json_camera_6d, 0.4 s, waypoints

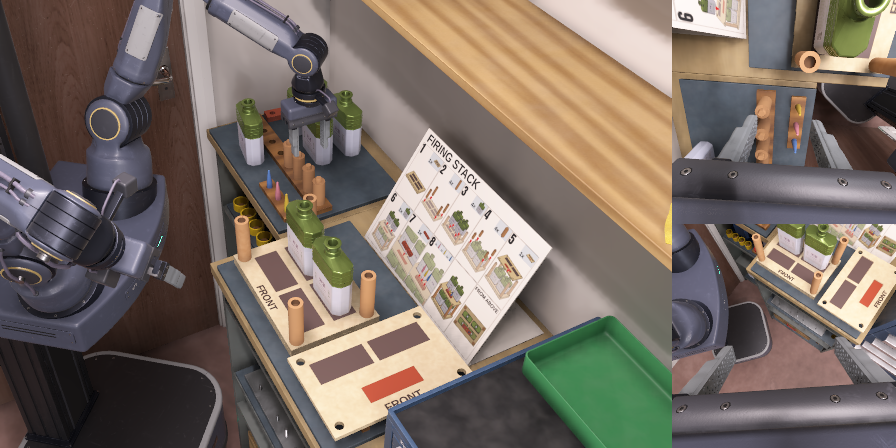R -286 65 1203, 20 28 94, 93 26 -27, 110. L -57 -170 1773, 0 75 66, -89 29 -34, 58. Base. Camera 1300, 1 -74 -67
{"right": {"position": [-0.286, 0.065, 1.203], "rotation": [0.322, -0.923, 0.211, 0.926, 0.260, -0.275], "gripper": 0.110}, "left": {"position": [-0.057, -0.170, 1.773], "rotation": [0.449, 0.595, -0.667, -0.894, 0.295, -0.338], "gripper": 0.058}, "base": [0.000, 0.000, 0.000]}

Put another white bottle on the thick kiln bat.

{"right": {"position": [-0.286, 0.065, 1.203], "rotation": [0.323, -0.922, 0.211, 0.925, 0.261, -0.276], "gripper": 0.110}, "left": {"position": [-0.050, -0.258, 1.886], "rotation": [0.441, 0.604, -0.663, -0.897, 0.292, -0.331], "gripper": 0.058}, "base": [0.000, 0.000, 0.000]}
